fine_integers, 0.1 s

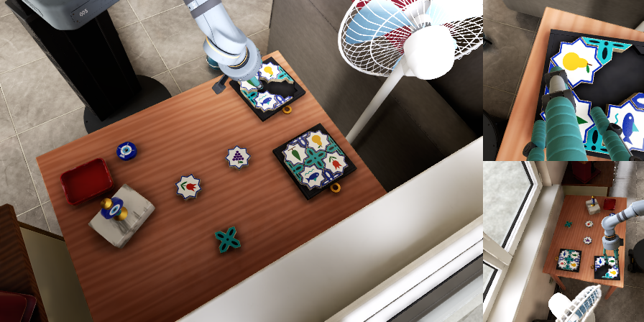R 575 209 50, -9 48 -87, 77 59 24, 69. Base. Camera 944 -285 836, -24 31 -92, 75 66 2
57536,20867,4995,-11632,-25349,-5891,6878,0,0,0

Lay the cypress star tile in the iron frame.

57595,20851,4542,-11642,-25361,-5892,5919,-18,8,1
